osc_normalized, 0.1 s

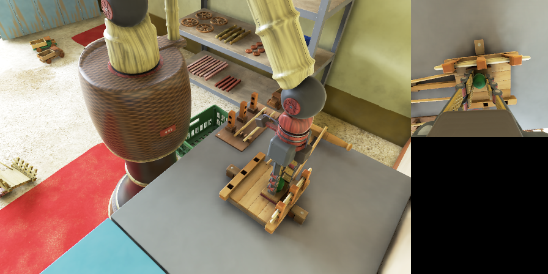R 616 79 70, 0 0 -100, 13 -99 0, 28. Base. Camera 856 -343 689, -56 43 -71, 61 79 0

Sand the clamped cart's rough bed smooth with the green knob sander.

[0.000, 0.000, 0.000, 0.000, 0.000, 0.000, 1.00, 0.000, 0.000, 0.000]
